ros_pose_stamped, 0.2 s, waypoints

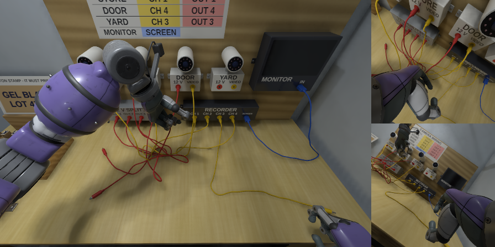R 284 -299 82, 57 5 -82, 82 7 57, 12, tips 17 28 107, 17 67 108, 6 43 74, -10 40 66. L 511 4 213, -14 -81 -57, -46 -46 76, 13, tips 17 -27 106, 17 -67 108, 6 -43 74, -10 -40 66. Base. Head 0 43. Camera 177 0 515, 74 0 -68, 0 -100 0
right_pose: {position: {x: 0.2842, y: -0.2993, z: 0.0816}, orientation: {x: 0.646, y: 0.702, z: 0.221, w: 0.203}}
right_gripper: {position: 0.0125}
right_thumb: {thumb_x: 0.0170, thumb_y: 0.0277, thumb_z: 0.1068}
right_index: {index_x: 0.0172, index_y: 0.0670, index_z: 0.1079}
right_middle: {middle_x: 0.0062, middle_y: 0.0434, middle_z: 0.0743}
right_ring: {ring_x: -0.0098, ring_y: 0.0402, ring_z: 0.0658}
left_pose: {position: {x: 0.5106, y: 0.0037, z: 0.2128}, orientation: {x: 0.853, y: -0.243, z: 0.047, w: 0.459}}
left_gripper: {position: 0.0129}
left_thumb: {thumb_x: 0.0171, thumb_y: -0.0270, thumb_z: 0.1064}
left_index: {index_x: 0.0172, index_y: -0.0665, index_z: 0.1081}
left_middle: {middle_x: 0.0060, middle_y: -0.0434, middle_z: 0.0737}
left_ring: {ring_x: -0.0103, ring_y: -0.0403, ring_z: 0.0659}
base: {forward: 0.0000, left: 0.0000, turn_left: 0.000}
head: {pan: -0.001, tilt: 0.742}

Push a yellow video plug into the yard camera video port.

right_pose: {position: {x: 0.2843, y: -0.2993, z: 0.0816}, orientation: {x: 0.645, y: 0.702, z: 0.221, w: 0.203}}
right_thumb: {thumb_x: 0.0174, thumb_y: 0.0272, thumb_z: 0.1068}
right_index: {index_x: 0.0172, index_y: 0.0670, index_z: 0.1077}
right_middle: {middle_x: 0.0061, middle_y: 0.0434, middle_z: 0.0745}
right_ring: {ring_x: -0.0098, ring_y: 0.0404, ring_z: 0.0658}
left_pose: {position: {x: 0.4784, y: -0.0262, z: 0.1912}, orientation: {x: 0.822, y: -0.362, z: 0.027, w: 0.439}}
left_thumb: {thumb_x: 0.0170, thumb_y: -0.0264, thumb_z: 0.1064}
left_index: {index_x: 0.0172, index_y: -0.0661, index_z: 0.1080}
left_middle: {middle_x: 0.0057, middle_y: -0.0437, middle_z: 0.0738}
left_ring: {ring_x: -0.0103, ring_y: -0.0405, ring_z: 0.0652}
